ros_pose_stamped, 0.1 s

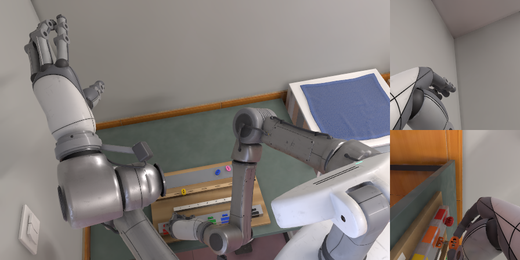R 542 12 63, 71 -39 -59, 53 85 8, 9, tips 17 33 122, 18 68 123, 7 48 70, -11 46 61. L 504 148 852, 77 -62 -17, -35 -19 -92, 104, tips 9 10 133, 25 -112 135, 6 -113 135, -11 -113 131. Base. Camera -7 313 1235, 52 -39 -76, -66 -75 -8
right_pose: {position: {x: 0.5424, y: 0.0122, z: 0.0630}, orientation: {x: 0.262, y: 0.851, z: -0.091, w: 0.446}}
right_gripper: {position: 0.0094}
right_thumb: {thumb_x: 0.0167, thumb_y: 0.0325, thumb_z: 0.1217}
right_index: {index_x: 0.0181, index_y: 0.0685, index_z: 0.1231}
right_middle: {middle_x: 0.0068, middle_y: 0.0477, middle_z: 0.0699}
right_ring: {ring_x: -0.0106, ring_y: 0.0455, ring_z: 0.0615}
left_pose: {position: {x: 0.5039, y: 0.1480, z: 0.8525}, orientation: {x: -0.452, y: 0.616, z: -0.624, w: 0.163}}
left_gripper: {position: 0.1037}
left_thumb: {thumb_x: 0.0088, thumb_y: 0.0099, thumb_z: 0.1331}
left_index: {index_x: 0.0249, index_y: -0.1124, index_z: 0.1349}
left_middle: {middle_x: 0.0065, middle_y: -0.1126, middle_z: 0.1353}
left_ring: {ring_x: -0.0113, ring_y: -0.1132, ring_z: 0.1313}
base: {forward: 0.0000, left: 0.0000, turn_left: 0.000}

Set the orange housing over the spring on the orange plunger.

right_pose: {position: {x: 0.5431, y: 0.0117, z: 0.0612}, orientation: {x: 0.262, y: 0.851, z: -0.092, w: 0.445}}
right_gripper: {position: 0.0000}
right_thumb: {thumb_x: 0.0165, thumb_y: 0.0366, thumb_z: 0.1204}
right_index: {index_x: 0.0185, index_y: 0.0645, index_z: 0.1215}
right_ring: {ring_x: -0.0105, ring_y: 0.0456, ring_z: 0.0614}
left_pose: {position: {x: 0.5037, y: 0.1482, z: 0.8523}, orientation: {x: -0.452, y: 0.617, z: -0.624, w: 0.164}}
